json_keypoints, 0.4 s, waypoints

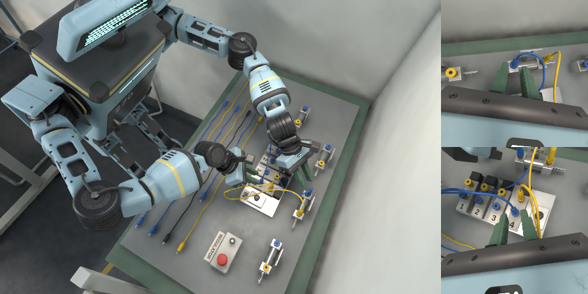R 616 -45 108, 58 32 -74, 50 -86 2, 23. L 765 24 108, 64 -24 -73, -34 -94 1, 23. Base. Camera 719 -430 939, -26 44 -86, 87 49 -1
{"right": {"points": [546.0, -83.9, 196.9, 605.2, -26.2, 107.3, 627.0, -63.7, 108.1]}, "left": {"points": [689.1, 52.2, 195.9, 758.1, 3.6, 107.9, 772.8, 43.7, 107.7]}, "base": [0.0, 0.0, 0.000]}

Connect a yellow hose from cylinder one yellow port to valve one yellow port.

{"right": {"points": [535.2, -111.8, 254.8, 575.2, -69.4, 147.7, 601.7, -103.3, 153.0]}, "left": {"points": [641.7, 90.8, 243.8, 698.3, 48.3, 144.6, 716.6, 86.8, 147.8]}}
